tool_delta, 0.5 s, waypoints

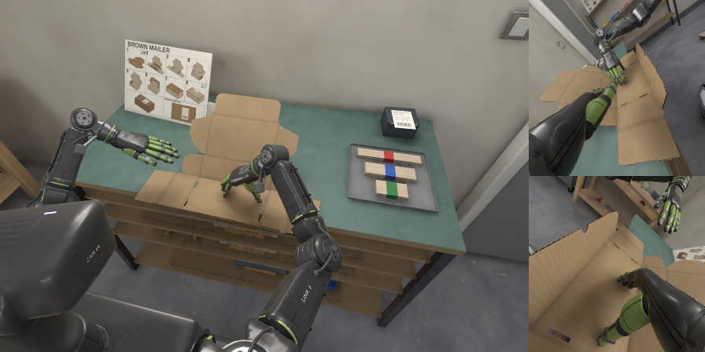R -86 748 598, 0 100 1, -97 -1 24, 96, tips 15 -12 123, 21 106 124, 4 106 125, -13 107 121, -28 104 102. L -391 666 664, 18 98 0, -98 18 2, 28, tips 56 -104 74, 26 -139 102, 4 -153 102, -18 -145 98, -40 -124 84. Base. Camera 1564, -1 73 68, 100 2 0

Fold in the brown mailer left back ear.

R503497517508503501500t500500500i500500500m499495503r500500500l500500500 L499500501499500499540t501581546i496525518m500535521r504523518l506510510 B500500500
